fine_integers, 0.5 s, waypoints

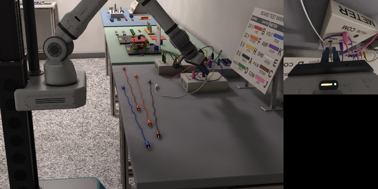R 716 -59 91, 61 28 -74, -42 91 0, 11. Base. Camera 218 -1826 590, 11 94 -32, 99 -12 -1
71575,-5939,9085,-5210,23564,1966,1132,0,0,0

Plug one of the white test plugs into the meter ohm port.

71532,-5925,8271,-5227,23578,1937,19,0,2,2
